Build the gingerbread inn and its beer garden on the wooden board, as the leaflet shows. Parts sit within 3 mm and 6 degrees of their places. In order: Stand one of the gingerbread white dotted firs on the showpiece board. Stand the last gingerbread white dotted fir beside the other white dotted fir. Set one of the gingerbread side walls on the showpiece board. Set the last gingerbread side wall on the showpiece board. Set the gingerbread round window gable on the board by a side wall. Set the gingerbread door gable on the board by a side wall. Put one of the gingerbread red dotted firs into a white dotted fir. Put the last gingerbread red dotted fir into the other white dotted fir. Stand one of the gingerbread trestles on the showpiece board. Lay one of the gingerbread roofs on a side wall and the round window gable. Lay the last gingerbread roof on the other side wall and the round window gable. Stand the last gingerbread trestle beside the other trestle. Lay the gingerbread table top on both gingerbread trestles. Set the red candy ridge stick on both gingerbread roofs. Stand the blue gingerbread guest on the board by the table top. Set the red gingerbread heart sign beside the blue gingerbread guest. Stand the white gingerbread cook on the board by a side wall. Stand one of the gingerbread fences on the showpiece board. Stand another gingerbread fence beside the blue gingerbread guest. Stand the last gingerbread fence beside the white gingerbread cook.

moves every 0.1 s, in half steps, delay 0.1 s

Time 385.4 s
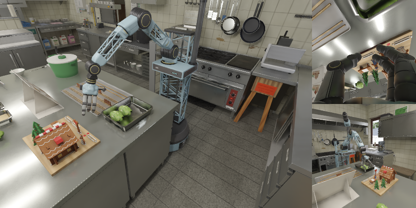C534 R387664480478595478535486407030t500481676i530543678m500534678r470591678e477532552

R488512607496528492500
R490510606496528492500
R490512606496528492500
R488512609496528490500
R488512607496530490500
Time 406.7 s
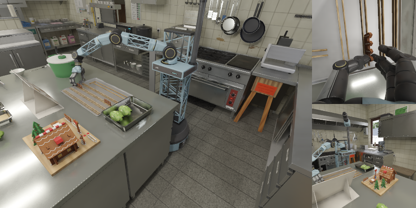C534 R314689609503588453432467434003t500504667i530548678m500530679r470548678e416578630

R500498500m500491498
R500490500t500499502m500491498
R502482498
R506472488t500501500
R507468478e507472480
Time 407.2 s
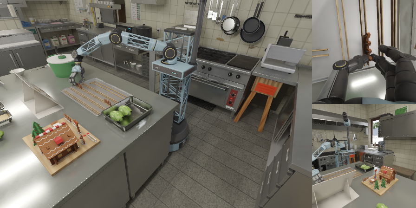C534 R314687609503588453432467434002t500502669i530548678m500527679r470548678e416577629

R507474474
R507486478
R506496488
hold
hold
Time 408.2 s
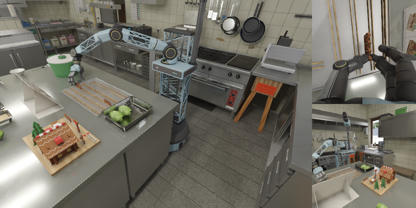C534 R318681596504588453433468434002t500501669i530548678m500527679r470548678e419568621

R534490401504500498500
R534492401e519476435
R532492399502498498500e522480437
R534490401502498498500
R532488401502498498500
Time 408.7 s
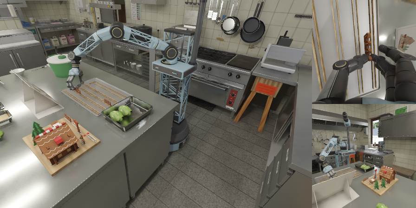C534 R327679569505589455432470433002t500501669i530548678m500527679r470548678e425560605

R534490401502498498500
R534492401
R534492401502498500500
R534490401502498498500
R534490401e524500441
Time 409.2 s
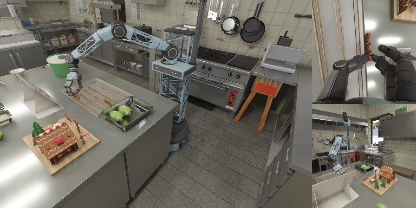C534 R337676542507590457433472431002t500501669i530548678m500527679r470548678e431556591

R532490401502500498500e526502441
R534490401
R534490401502498500500
R532492401502498498500
R532492399502498498500
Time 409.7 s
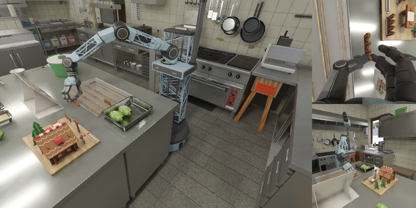C534 R346674515509591459433475430002t500501669i530548678m500527679r470548678e437557576

R534492401
R534492403
R534492401502500498500
R532496401502498498500e522536445
R532504403
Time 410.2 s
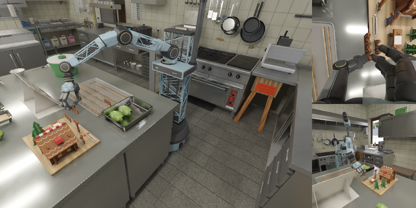C534 R356672488511591461434477429002t500501669i530548678m500527679r470548678e443563563

R531510411500500500500
R523522431502500500500
R516532451
R507532476
R502524492
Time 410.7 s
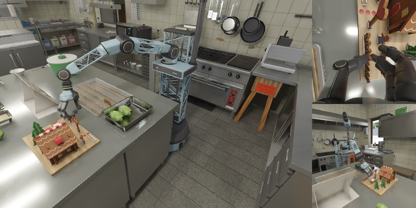C534 R363676467512592463434479428002t500501669i530548678m500527679r470548678e447575552

R500512498498500500500
hold
hold
hold
hold
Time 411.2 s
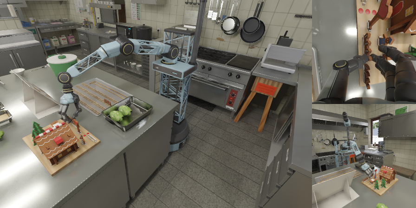C534 R363680465512592462434479428002t500501669i530548678m500527679r470548678e446577551

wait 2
R502502502498502498500
R502504502494502498500
R500508502494502498500
R500510502494502498500
R500514502496502498500
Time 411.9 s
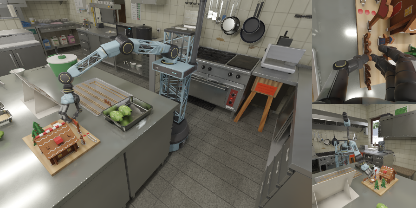C534 R363681466512591459433477429002t500501669i530548678m500527679r470548678e445576552

R500514502
R502510500
hold
hold
hold
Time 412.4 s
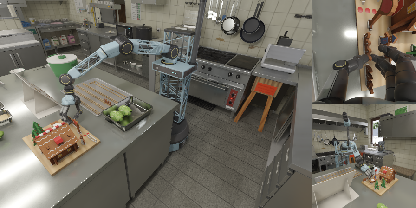C534 R363683466513590458432477430002t500501669i530548678m500527679r470548678e445577553

hold
R500502500
R500502502500500498500
R500502502
hold
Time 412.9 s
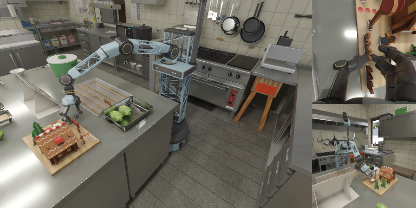C534 R363684466513590458432477430002t500501669i530548678m500527679r470548678e444578553

hold
Rt500493504m500506500
Rt500488506
Rt500485507
Rt500492504m500506500
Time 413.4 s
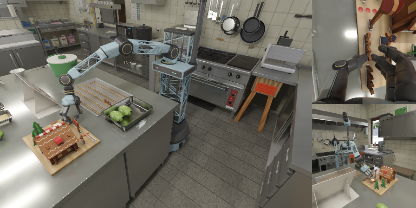C534 R363684466514590458432477430010t500497672i530548678m500530679r470548678e444578553

Rt500499500m500506500
Rt500504498
Rt500504497m500503499
Rt500503498
hold
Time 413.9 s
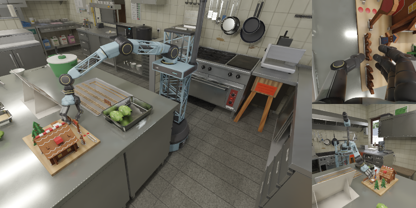C534 R363684466514590458432477430022t500492674i530548678m500538678r470548678e444578553

hold
R500484500t500482503i500481500m500492500r500481500
R500466500t500472503i500485500m500495500r500485500
R502440502500498500500t500471502i500491500m500499500r500491500
R506426508500496502500t500477500i500504499m500507500r500504499
R521440525500484506500t500483500i500509500m500510500r500509500
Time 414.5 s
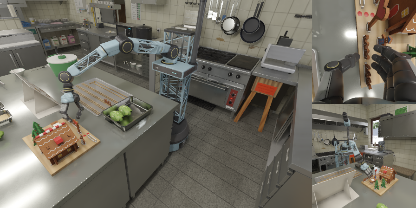C534 R364677466514590458432477430039t500471676i530535678m500533678r470535678e445574554

R536470545502472512500t500486500i500511500m500511500r500511500
R540494554505466514500t500487500i500511500m500512500r500511500e526434509
R540502554507464514500t500487500i500512500m500512500r500512500
R540506554507464514500t500487500i500511500m500511500r500511500
R536504555507466514500t500491500
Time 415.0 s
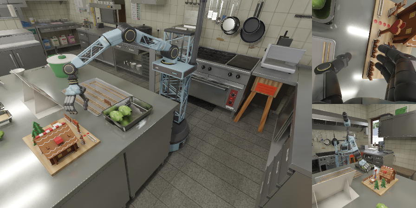C534 R372669477514592463454472416076t500450676i530549678m500549678r470549678e451555558

R534504555507466514500m500504500
R536504555507466514500m500502500
R534504555507466514500
R534502555505466514500
R534504553505466514500
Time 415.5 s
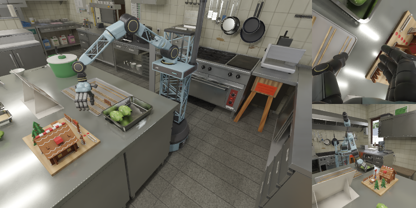C534 R381670493511595471488472405092t500441676i530556678m500556678r470556678e457541563

R532504553507466514500
R530502551507466514500e523464513
R528502551507466514500
R528500551507466514500
R528502551505466514500
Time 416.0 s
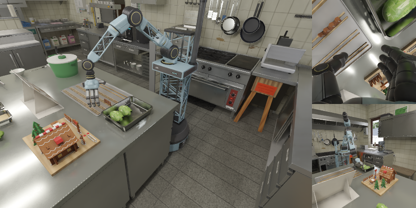C534 R390671507506597478523477405092t500441676i530556678m500557678r470556678e462530569

R528502549505466514500
R528500547505466516500
R528500547507466516500
R526500549507468514500
R524500545505468514500
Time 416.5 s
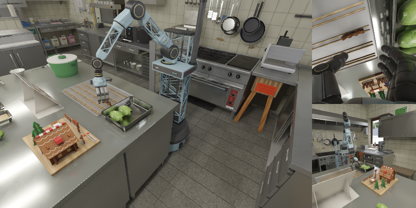C534 R397672521498598482555486418092t500441676i530556678m500557678r470556678e466521576

R524500541504468512500
R521504535504474512500
R515510527504480510500
R511514518502486506500
R506516510502492502500
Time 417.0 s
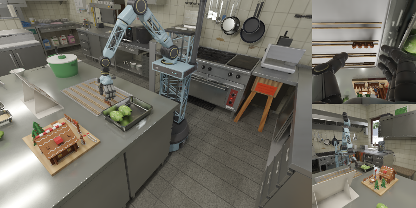C534 R403673531491598485576497435092t500441676i530556678m500557678r470556678e469515582

R502512504
hold
R502500500500500500500
hold
hold
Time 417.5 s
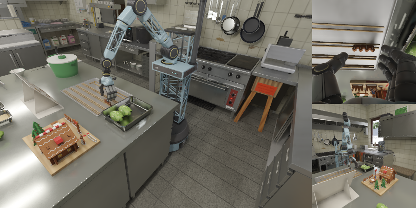C534 R404675532491598485578498438092t500441676i530556678m500557678r470556678e468515582

hold
R500514502e496508492
R500530502e490516488
R500542500e480522489
R500546500e476524489
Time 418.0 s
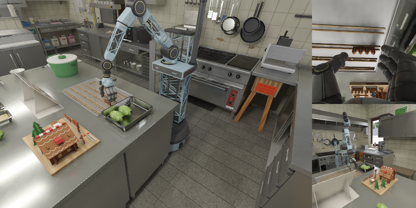C534 R404680533491598485578498438092t500441676i530556678m500557678r470556678e467517581

R502538500
R502524500
R500510502
hold
R500500500
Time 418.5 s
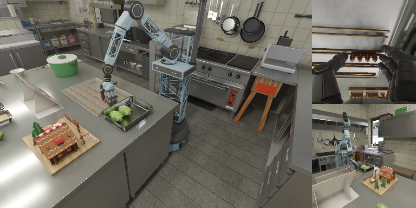C534 R404687533491598485578498438092t500441676i530556678m500557678r470556678e463522579

hold
Rt500502500i500499500m500498500r500499500
Rt500505500i500495500m500495500r500496500
hold
Rt500505500i500495500m500495500r500495500
Rt500504500i500495500m500495500r500495500
Rt500504500i500495500m500495500r500495500
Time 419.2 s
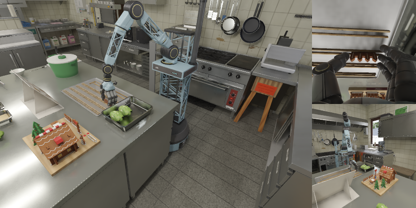C534 R404687533491598485578498438083t500445676i530552678m500552678r470553678e463522579

Rt500501500i500499500m500499500r500500499
Rt500505500i500498500m500498500r500498500
Rt500512499i500495500m500495500r500495500
Rt500517498i500492499m500491499r500492500
Rt500513498i500494499
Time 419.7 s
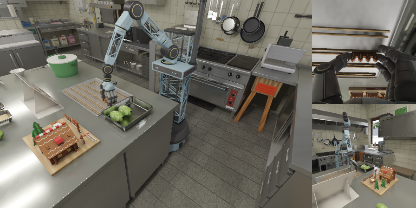C534 R404687533491598485578498438076t500451676i530546678m500550678r470547678e463522579

Ri500495499m500488499r500495499
Rt500506499i500498500m500488499
Rt500503500i500500501m500489500r500501500
Rt500502500i500502500m500490499
R500498500t500501500i500503500m500492499r500503500
R500488500m500492500
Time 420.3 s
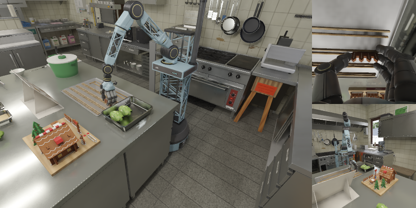C534 R404687533491598485578498438076t500452676i530541678m500551678r470542678e463522579

R500474500t500502500m500493500r500502500
R500456500t500502500i500501500m500494500
R500442500
R500448498t500502500i500501501
R500464496
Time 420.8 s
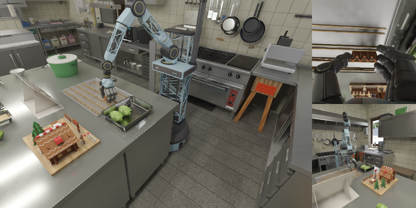C534 R404678533491598485578498438076t500451676i530544677m500550678r470544678e467517582

R500482496r500501501
hold
Rr500501500
hold
R500498498
R500486492
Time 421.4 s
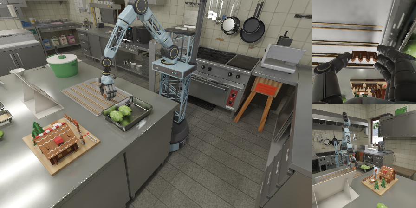C534 R404673532491598485578498438076t500450676i530545678m500550678r470545678e470514583

R499470480
R500458454t500502500
R499452426e533496467
R500460408e530506455
R500470400500498500500e520516451
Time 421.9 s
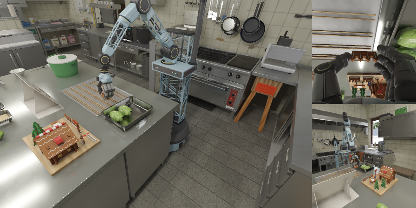C534 R404663520491598485578498438077t500450676i530544678m500550678r470545678e475513579

R498480398
R500488396
R502494394
R500496394
R498498394
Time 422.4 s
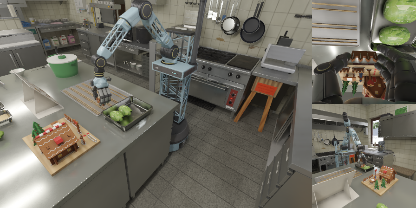C534 R404659491491599485579498439077t500450676i530544678m500550678r470546678e478520565

R498500394
R500500394
R500502394e504556442
R500506396
R500510396
